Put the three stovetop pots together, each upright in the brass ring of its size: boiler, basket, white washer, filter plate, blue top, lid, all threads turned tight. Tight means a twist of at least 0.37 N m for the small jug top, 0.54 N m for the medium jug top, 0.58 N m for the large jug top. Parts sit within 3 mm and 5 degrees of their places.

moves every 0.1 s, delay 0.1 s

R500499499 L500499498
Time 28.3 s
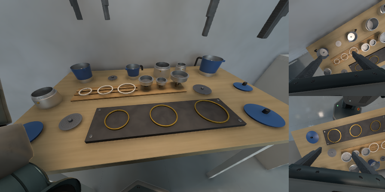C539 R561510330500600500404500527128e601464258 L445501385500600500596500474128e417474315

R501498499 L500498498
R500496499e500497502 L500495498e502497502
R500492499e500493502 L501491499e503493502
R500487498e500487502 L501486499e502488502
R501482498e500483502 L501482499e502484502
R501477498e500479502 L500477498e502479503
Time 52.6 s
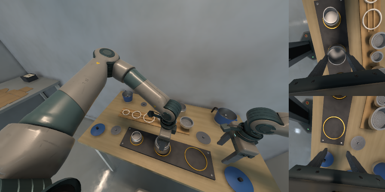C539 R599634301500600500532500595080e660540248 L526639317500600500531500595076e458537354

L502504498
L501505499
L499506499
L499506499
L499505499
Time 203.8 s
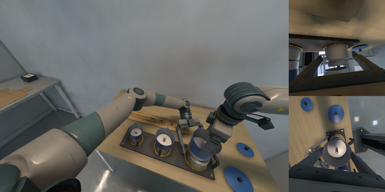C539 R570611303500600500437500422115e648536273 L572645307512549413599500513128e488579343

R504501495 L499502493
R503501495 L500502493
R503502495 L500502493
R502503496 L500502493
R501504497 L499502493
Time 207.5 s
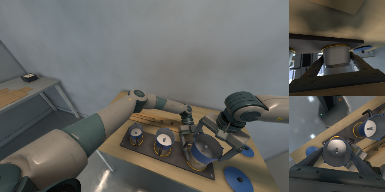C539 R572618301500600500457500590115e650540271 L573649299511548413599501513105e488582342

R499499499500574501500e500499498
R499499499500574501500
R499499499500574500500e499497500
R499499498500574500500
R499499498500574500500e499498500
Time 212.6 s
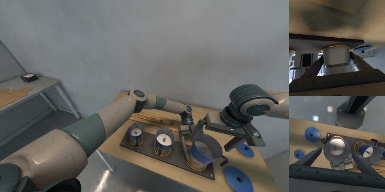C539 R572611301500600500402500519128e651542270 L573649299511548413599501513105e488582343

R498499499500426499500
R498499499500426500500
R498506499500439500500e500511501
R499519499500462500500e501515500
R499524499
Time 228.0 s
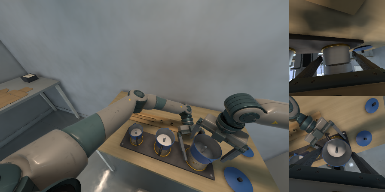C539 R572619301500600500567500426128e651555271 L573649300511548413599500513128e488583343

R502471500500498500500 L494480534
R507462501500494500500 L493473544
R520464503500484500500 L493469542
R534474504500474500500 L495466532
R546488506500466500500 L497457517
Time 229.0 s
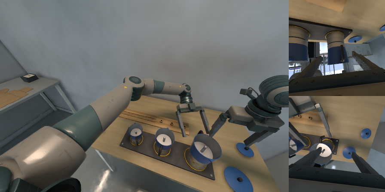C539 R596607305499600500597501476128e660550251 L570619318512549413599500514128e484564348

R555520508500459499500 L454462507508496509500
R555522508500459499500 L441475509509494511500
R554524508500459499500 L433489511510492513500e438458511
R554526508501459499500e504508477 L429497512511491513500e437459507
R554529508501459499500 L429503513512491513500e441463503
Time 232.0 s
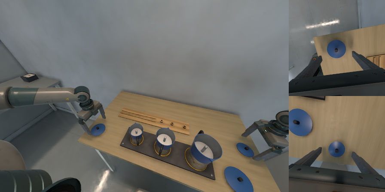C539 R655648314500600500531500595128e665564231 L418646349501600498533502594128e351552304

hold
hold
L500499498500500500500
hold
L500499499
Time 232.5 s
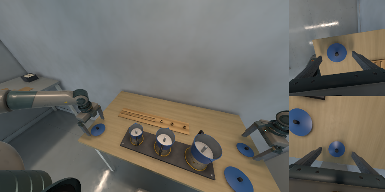C539 R655648314500600500531500595128e665564231 L416648349500600500532500595128e350553302

hold
hold
hold
hold
R501499499
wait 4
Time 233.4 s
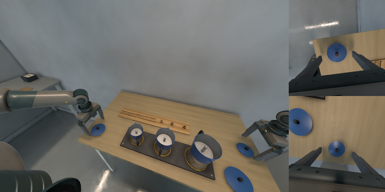C539 R655648314500600500531500595128e665564231 L416648349500600500532500595128e350553303

R500508499500500500460
R500516498500500500460
R500519498500500500460
R500516499500500500460
R500509499500500500460
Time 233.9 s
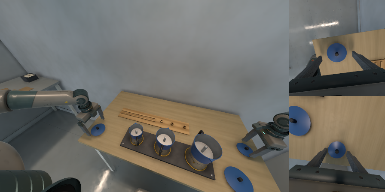C539 R655653314500600500531500595068e665565232 L416648349500600500532500595128e350553303

R500504499500500500484 L500499499
hold
hold
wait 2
R499499499500500500472
hold
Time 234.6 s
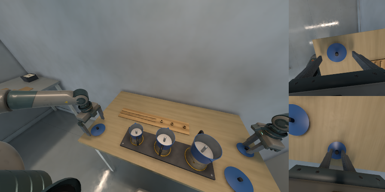C539 R656655314500600500531500595036e665566232 L416648349500600500532500595128e350553303

hold
hold
R500495499
R500488499
R498474499
R495456499
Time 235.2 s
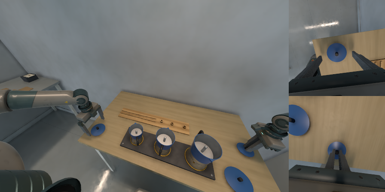C539 R655654314500600500531500595015e665566232 L416648349500600500532500595128e350553303

R489443500
R482436501
R471437502
R462440502
R453446503e499483517
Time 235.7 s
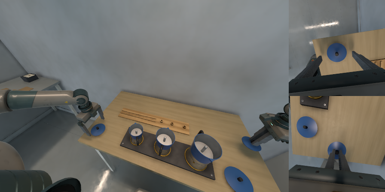C539 R650632315500600500531500595015e665560231 L416648349500600500532500595128e350553303

R447453504500500500500
R442460504
R438466504
R435472505
R433476505
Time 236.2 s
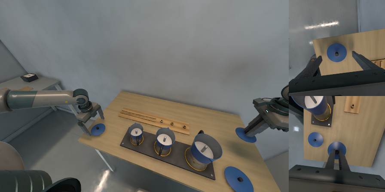C539 R629613317501600501531499595015e664554239 L416648349500600500532500595128e350553303

R431481505
R430484505e483488549
R430487505e479490553
R430490505e476490554 Le501500502
R429492505e472493556
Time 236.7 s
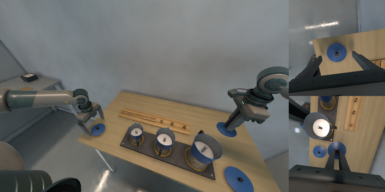C539 R600605319501600500532500595015e658550258 L416648349500600500532500595128e350553302

R429496505e467492557
R429497505
R429499505
R429500505
R429502505
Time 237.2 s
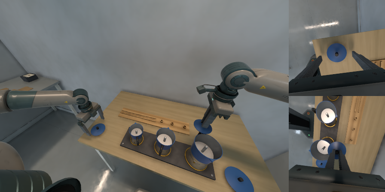C539 R571603322501600500532500595015e645546282 L416648349500600500532500595128e350553302

R430504505
R430505505
R430507505e444500545
R430508505e440499542
R431510505
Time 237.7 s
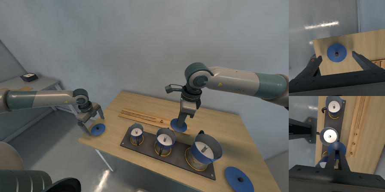C539 R542605324501600500532500595015e623545303 L416648349500600500532500595128e350553302

R431511505
R431513505 L501499499
R432515505
R433518504
R435520504
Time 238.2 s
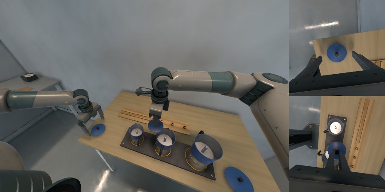C539 R513610327501600500532500595015e596547318 L416648349500600500532500595128e351553302

R445522503
R461522502
R478518501
R492511500
hold
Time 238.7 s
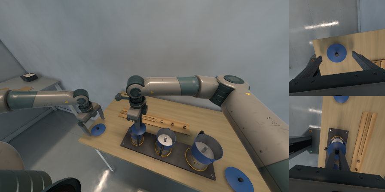C539 R492619329501600500531500595015e577553323 L417649349500600500532500595128e351553302

hold
hold
hold
hold
hold
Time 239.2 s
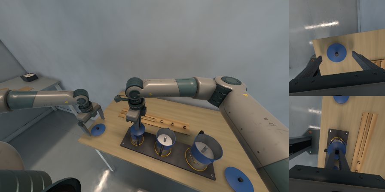C539 R491621329500600500531500595015e576554324 L417648349500600500532500595128e351553302

hold
hold
hold
R502499498
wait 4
L501500499500500500460
L501502499500500500460
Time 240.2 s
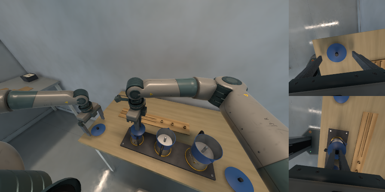C539 R491621329500600500531500595015e576554323 L417648349500600500532500595128e351553302

R500499499 L500504499500500500460
R498499500 L500505499500500500460
R496500501 L500505499500500500463
R494501501 L501505499
R495502501 L501505498
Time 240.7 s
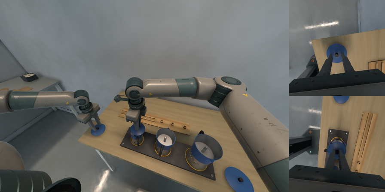C539 R491621329500600500531500595015e575554324 L416650349500600500532500595036e351554303

R497504500 L501505498
R499505500 L501505498
R500506499 L500505499
R500506499 L500505499
R500506499 L500506500
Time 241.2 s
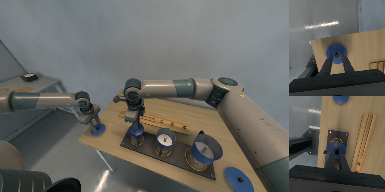C539 R489623330500600500531500595015e574555324 L417653349500600499532500595036e352554304

R501505499 L501504499
L501502499
hold
hold
hold
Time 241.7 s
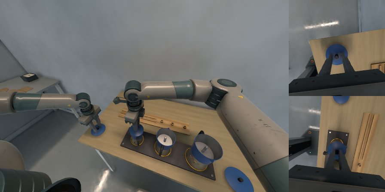C539 R489625330500600500531500595015e574556324 L416655349500600500532500595036e352554304

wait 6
L502499498
hold
hold
L501498499
hold
hold
R501500499500500500521 L500499499501500500472
R501499499
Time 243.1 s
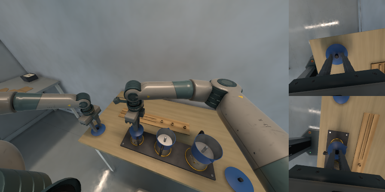C539 R489625330500600500531500595015e574556324 L417655349500600500532500595036e352554304

hold
R501496498 L501498499
R501489498 L501492499
R502481498 L502482499
R509469496 L506466497
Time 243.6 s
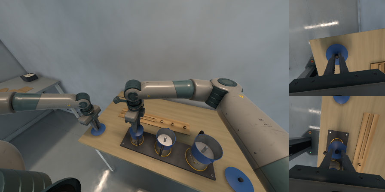C539 R489623330500600500531500595036e574556324 L417654349500600500532500595015e352554304

R518460491 L512452495
R534459485 L524443492
R549464479 L534443489e511481516
R560473475 L545448486499500501500
R565479473 L552454484
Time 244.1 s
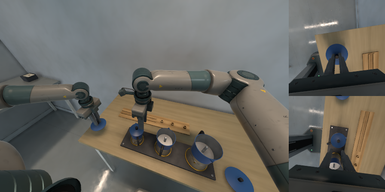C539 R501609325500600501531500595036e584547322 L425634347501600501532499595015e352551304

R567485472 L557460482
R567488472 L560465481e538473544
R567491471 L562470480e545470546
R568493471 L564474480e550468546
R569496471 L566477479
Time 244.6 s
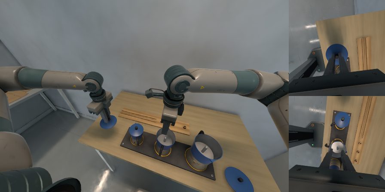C539 R527603314499600501531500595036e609544312 L448619340500600500532500595015e365540320

R569498471e565501452 L566479479
R568500471 L567482479
R568502471 L567484479
R567505471 L567487479e573479534
R568507471 L568489479e576480530
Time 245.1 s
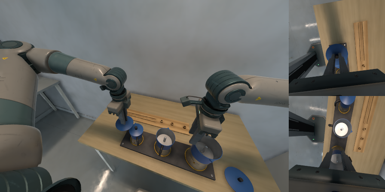C539 R555602303499600501531500595036e636544292 L475611332499600500532500595015e390527338

R567509471 L568491479e578482525
R566511472 L569493479e579487521
R565515472 L568495479e579490516
R564519473 L567498479e579493511
R563523473500501499500 L566503480e577497507
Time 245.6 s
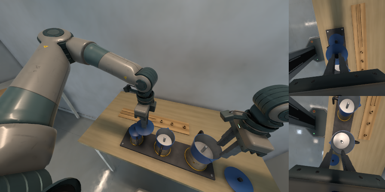C539 R582607292499600500531500595036e657550260 L503608324499600500532500595015e422520349

R560527474 L562508480
R557533475 L548513485
R553539477 L531515490
R547546480 L514512495
R539553483
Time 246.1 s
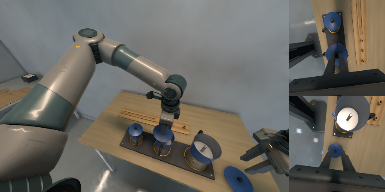C539 R607621282499600500532500595036e665557224 L524612318499600500532500595015e449520351

R528559487
R519561491
R509552495
R503538498
R500521499
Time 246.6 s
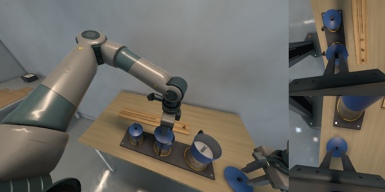C539 R617644278499600500532501595036e665561210 L525614317500600500532500595015e451522352

hold
hold
R498499499
hold
hold
hold
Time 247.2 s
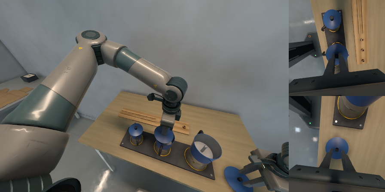C539 R617648278500600500532500595036e665562210 L525614317500600500532500595015e451522351

hold
hold
R498498500 L498500500
R497498500 L497500500
L496500500
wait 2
L499499499
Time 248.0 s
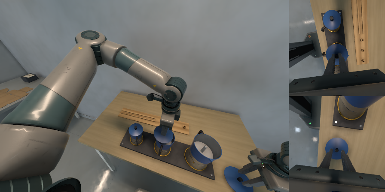C539 R617648278500600500532500595036e665563210 L525614318500600500532500595015e451522351

hold
hold
R499501500 L500499499
R499503500 L502500498
R498505499 L504500497
